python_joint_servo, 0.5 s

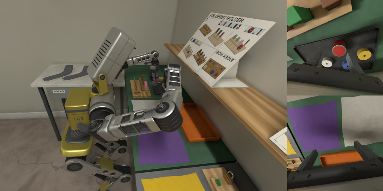R joints 125 28 -96 96 -58 97 -111, 394 -86 186, 0 0 -100, 0 100 0, 110. L joints 92 62 -73 64 89 -99 -36, 511 469 78, 13 -11 -99, 62 78 0, 70. Torso joints 239. Base. Camera 95 -673 661, 22 80 -55, 97 -22 8
right.servo_j([2.182, 0.488, -1.675, 1.676, -1.015, 1.699, -1.945])
right.gripper.move(0.110)
left.servo_j([1.602, 1.083, -1.279, 1.114, 1.550, -1.727, -0.632])
left.gripper.move(0.070)
torso.move(0.239)
base.move(0.000, 0.000, 0.000)

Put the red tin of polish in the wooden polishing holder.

right.servo_j([2.180, 0.488, -1.676, 1.678, -1.016, 1.696, -1.944])
left.servo_j([1.600, 1.055, -1.282, 1.055, 1.520, -1.706, -0.595])
left.gripper.move(0.073)
torso.move(0.240)
